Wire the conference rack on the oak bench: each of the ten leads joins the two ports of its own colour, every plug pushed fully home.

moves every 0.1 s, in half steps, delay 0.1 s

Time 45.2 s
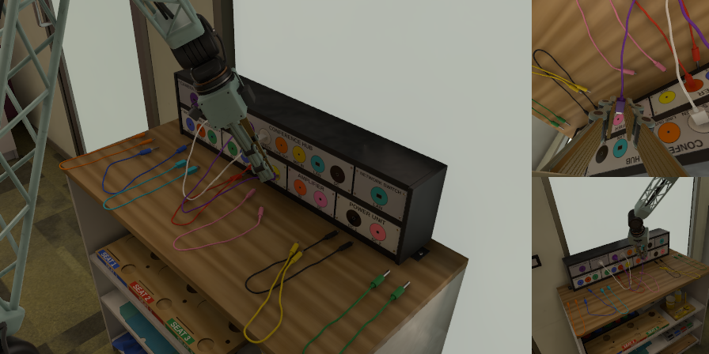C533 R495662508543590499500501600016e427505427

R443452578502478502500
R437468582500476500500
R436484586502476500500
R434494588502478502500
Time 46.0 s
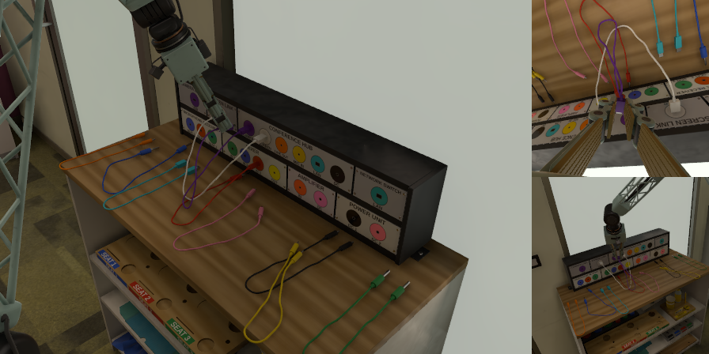C533 R467650544540591512468502595016e415509436

R434500588502476502500
R434502588504478502500
R436506588504478502500
R436512588504476502500
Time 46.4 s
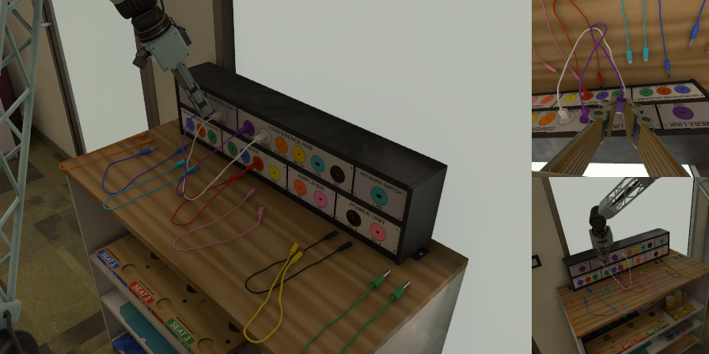C533 R452649563537591518453502588016e409514446

R436520588504476502500
R443528584504478500500
R455532576504482500500
R477528558504484502500
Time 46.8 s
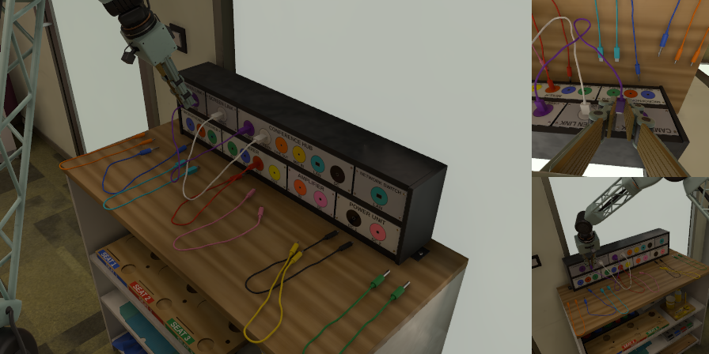C533 R438653582534591524439502579016e404523457

R500518538504488502500
R508508517
R505504506504496502500
R502500500
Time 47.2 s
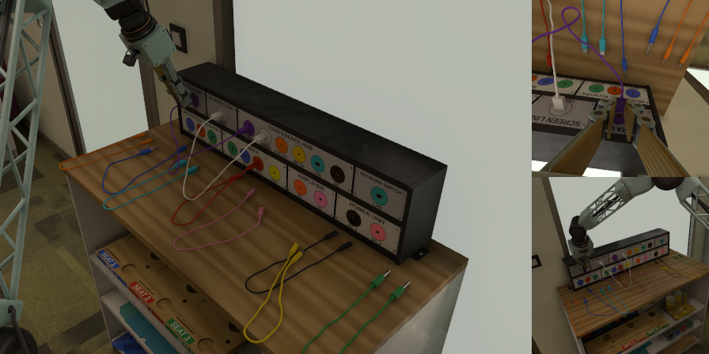C533 R436657592531591527432501574016e404528462

hold
hold
R504502504
R507500505
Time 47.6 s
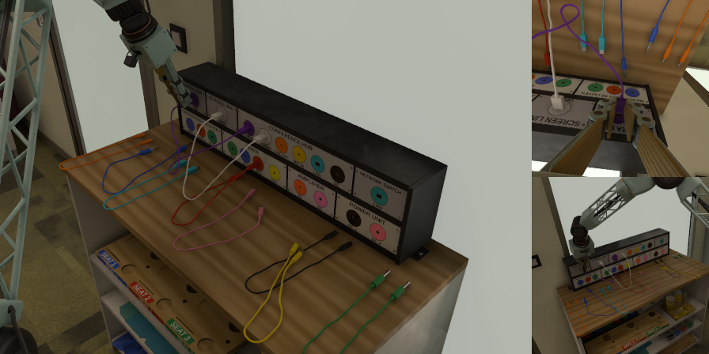C533 R436657592531591529432500573016e404527462

R507500507
R507498507
R511500509502500498500
R515500513504500496500
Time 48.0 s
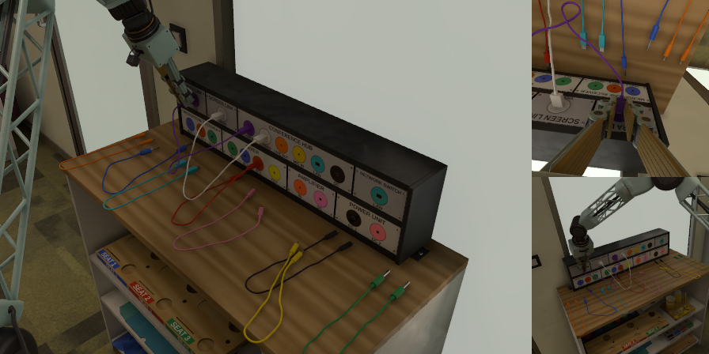C533 R437657593530591528432500573016e405528463

R520500518506500495500
R522498522506500495500
R520498520
R516500517
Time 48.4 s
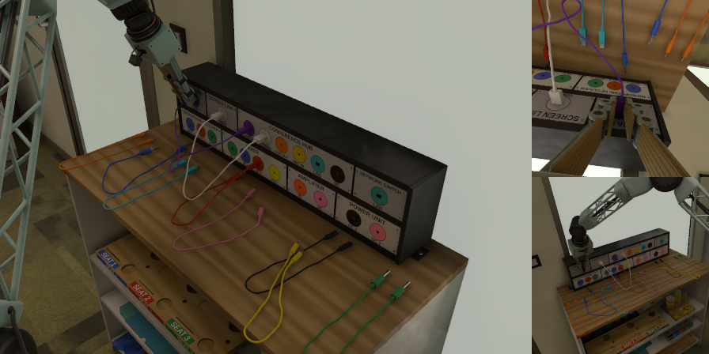C533 R439657594531591529432500573016e406530464

R505500508506500495500
R496500498502500500500
R494500497
R498500496
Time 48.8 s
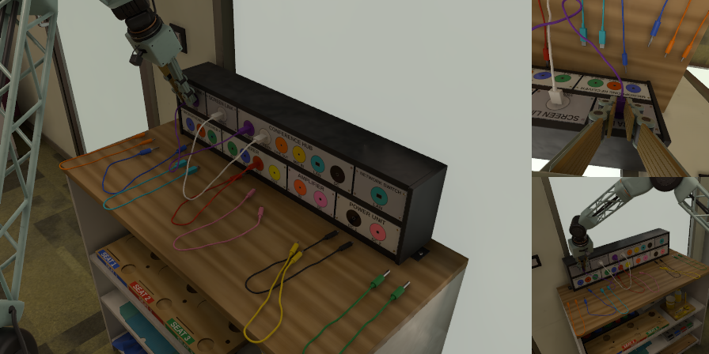C533 R439657594530591529431500573016e406529464

hold
hold
R509500505503500494500
R517504512509500489500
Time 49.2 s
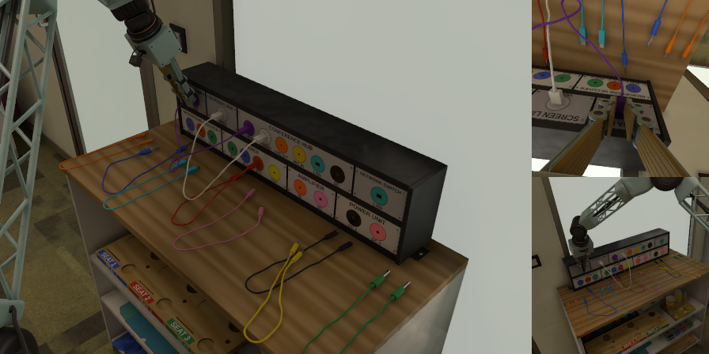C533 R439657594531590530431500573016e406529463

R522502522509500491500
R527500528506500497500
R527500530
R527502528513500487500
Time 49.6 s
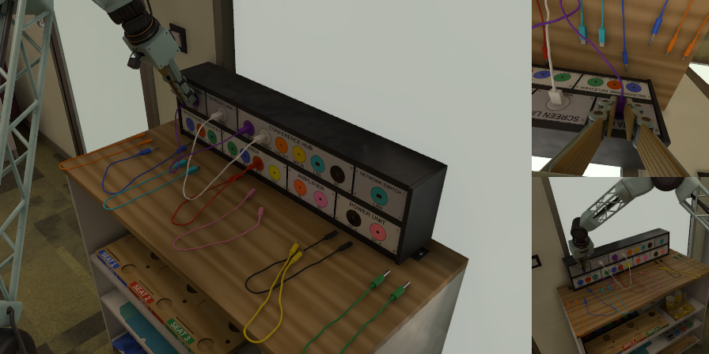C533 R439657594532590530432500573016e405529464

hold
hold
hold
hold
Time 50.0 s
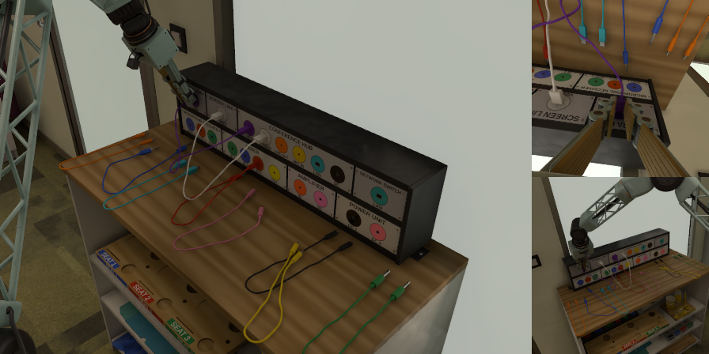C533 R439657594533589530432501573016e405529464

hold
R513502513508498495500
R498502500502498502500
R498502496
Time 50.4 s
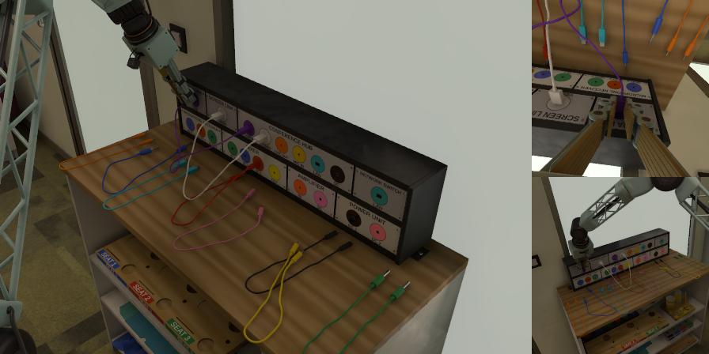C533 R439657594533589530432500573016e405529463

R500502498501502494500
hold
R502500498
hold
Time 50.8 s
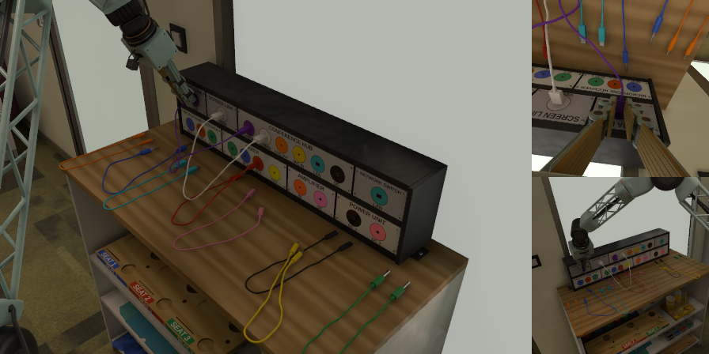C533 R438657594535589531432501573016e404528463

R500502498500500498510
hold
hold
hold
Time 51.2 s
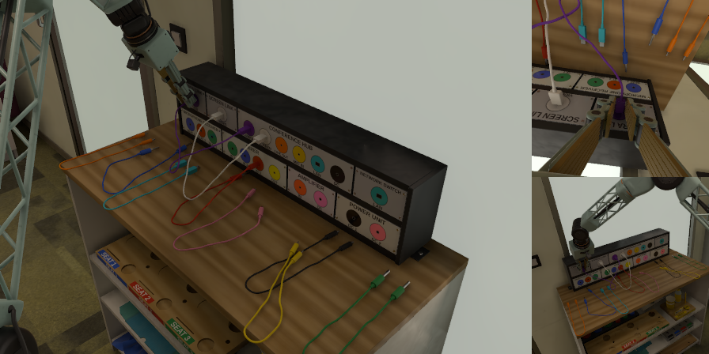C533 R438658594534589532431500573027e404528462

hold
R495488494
R489472487498498500505
R493462472496492502500
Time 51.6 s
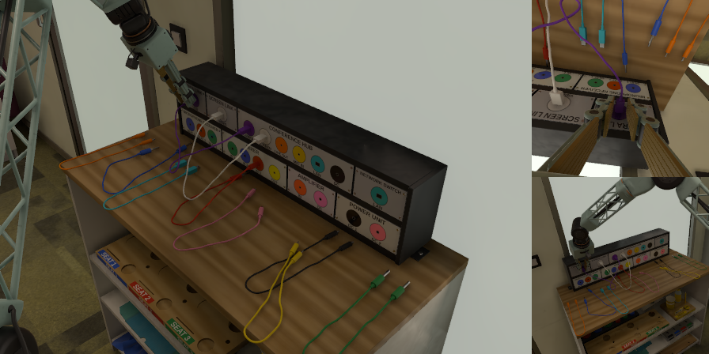C533 R437656593534589532431500573027e404527462

R510466461494488505500
R533476443492486505500
R547490425492486505500
R556500414492486505500
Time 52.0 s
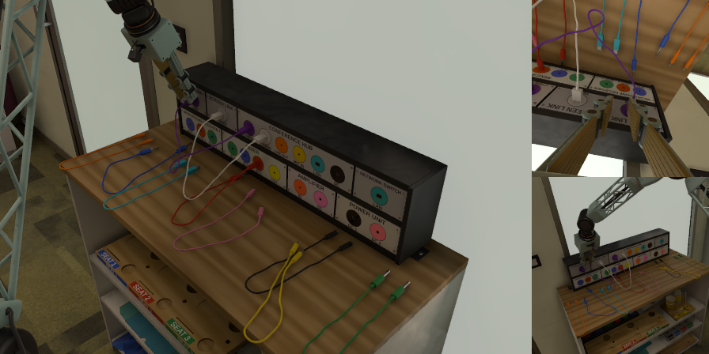C533 R441650583529591531425501566032e406520453

R558500412490486505500
R558502414488484505500
R558502412488484503500
R558500414490486503500
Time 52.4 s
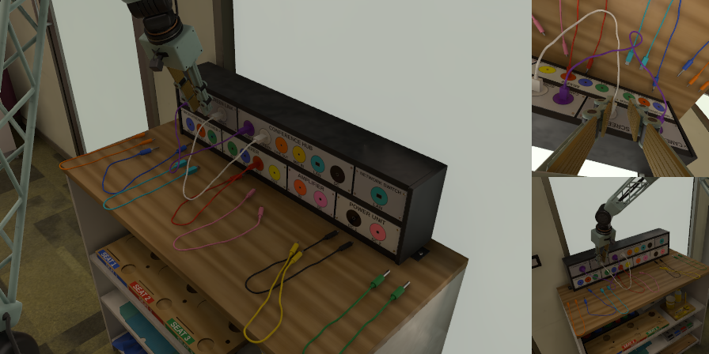C533 R454650563522593530417502556032e414511440

R556502414488486505500
R558504412488486505500
R556502414488486503500
R556500414488486503500
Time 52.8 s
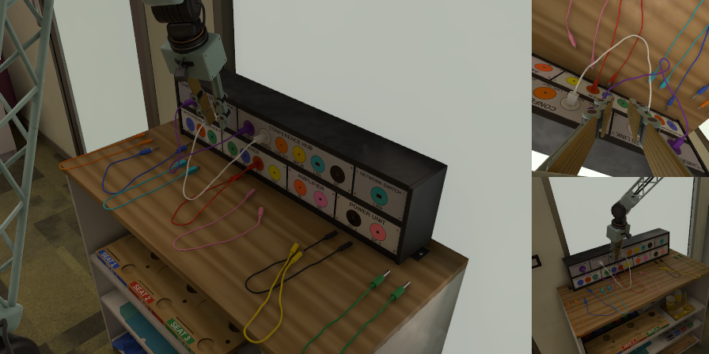C533 R466650544516595527411502546032e422505429

R559502416488486503500
R559506416488484503500
R557510416488484503500
R553530421488484503500
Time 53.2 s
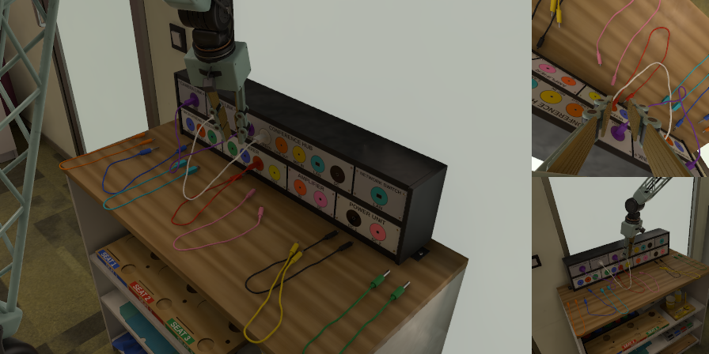C533 R479651525511597523406502534032e428502419

R546552433488484503500
R537578448488484503500
R528588459490484503500
R523592466490486503500
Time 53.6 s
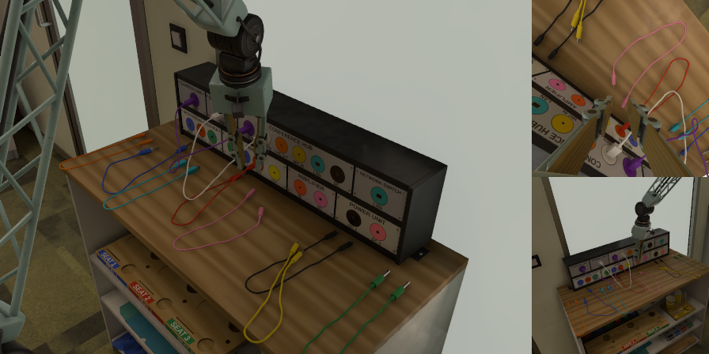C533 R488664512505598518402501521032e437503418

R522588472492490501500
R518570478494492501500
R511548487494492501500
R506524495496494500500
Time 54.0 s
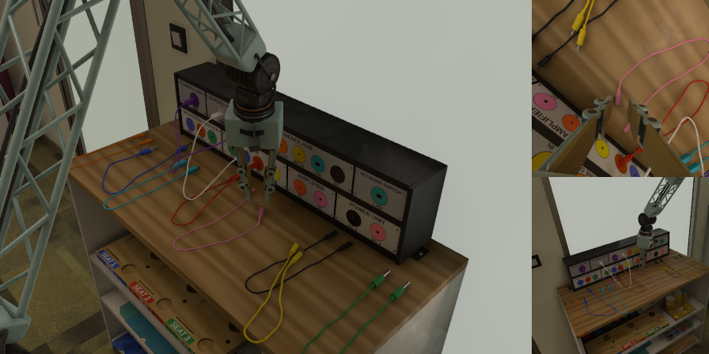C533 R492681506501599513401500513032e447510426

hold
hold
hold
R500514502
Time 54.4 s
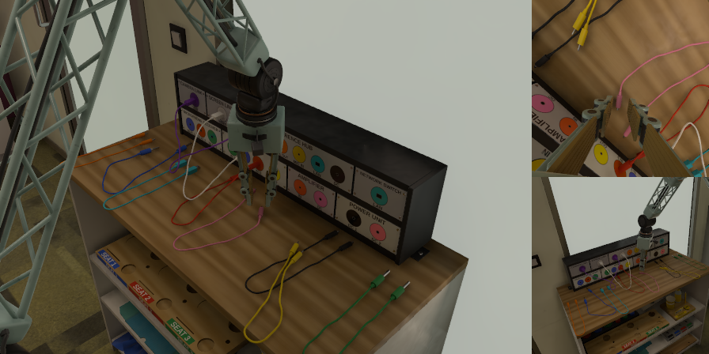C533 R493683506501599512401500511032e449512428

R500528504
R503540506
R502544504
R502538504
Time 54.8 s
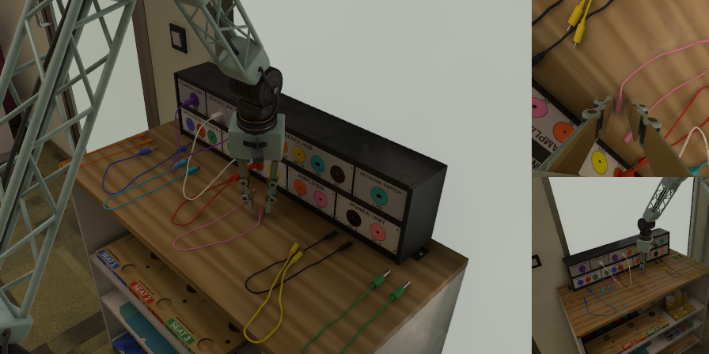C533 R493690506501599512401500511032e450515432

R500524504
R500510502
hold
R500502500502500500468
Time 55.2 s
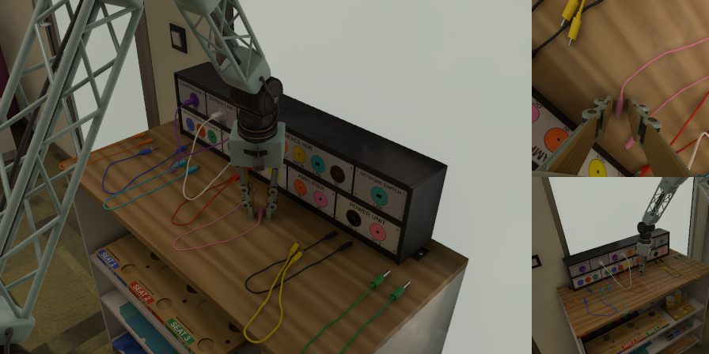C533 R493694507501599512401500511031e452518435

hold
R500502500500500500500
hold
hold
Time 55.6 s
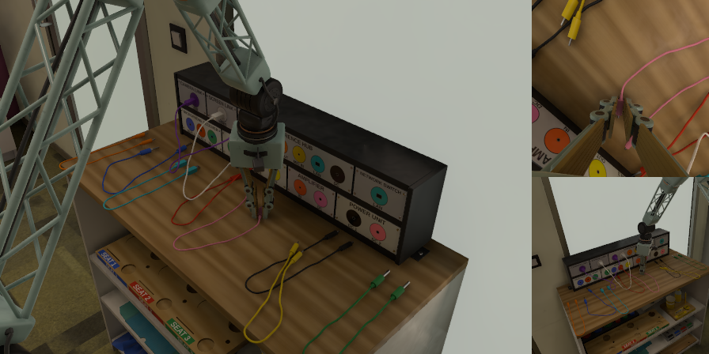C533 R493694507501599512401500511012e452518435

hold
hold
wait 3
R500480496500502500500
R499458490500506500500
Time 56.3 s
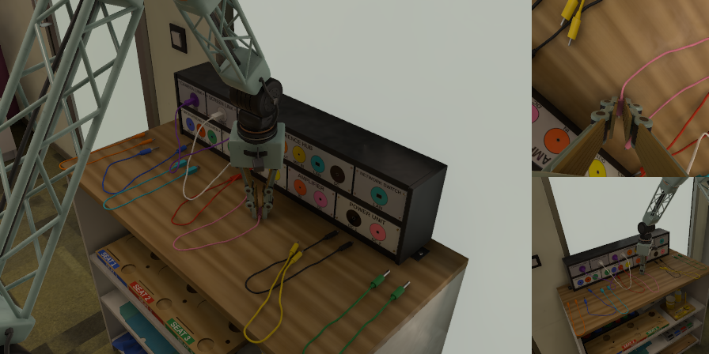C533 R493694507501599512401500511011e452518435

R505442465500512500500
R513442443498516500500
R521454418498518500500
R525472405498518500500
